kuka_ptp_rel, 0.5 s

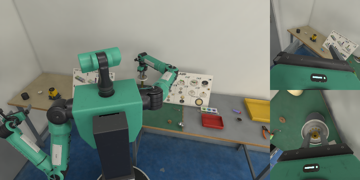R joints 77 38 -79 63 -100 87 -19, 736 -347 1008, 0 1 -100, 69 -72 0, 34. L joints -18 11 81 138 -96 78 -19, 293 562 1175, 98 5 -21, 9 -98 19, 110. Torso joints 751. Base. Camera -617 -19 1945, 77 -14 -62, -19 -98 -2

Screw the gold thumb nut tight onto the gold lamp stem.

R: PTP_REL {A1 0.92, A2 0.15, A3 -1.90, A4 0.00, A5 1.29, A6 -0.98, A7 -55.54}
